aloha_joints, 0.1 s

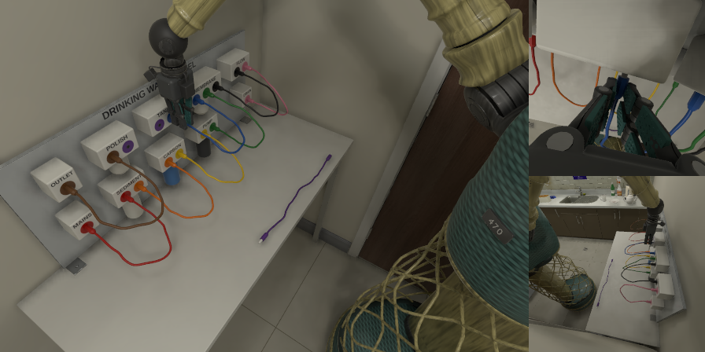R joints 141 30 -7 94 -28 -44 41, 740 -540 310, 1 -2 -100, -70 -71 1, 13. Torso joints 782. Base. Camera 683 231 867, -17 -67 -72, -98 20 4
[2.469, 0.518, -0.118, 1.639, -0.490, -0.769, 0.708, 0.11, 0.782, 0.000, 0.000, 0.000]

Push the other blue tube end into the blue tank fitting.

[2.462, 0.524, -0.112, 1.624, -0.489, -0.781, 0.697, 0.00, 0.782, 0.000, 0.000, 0.000]
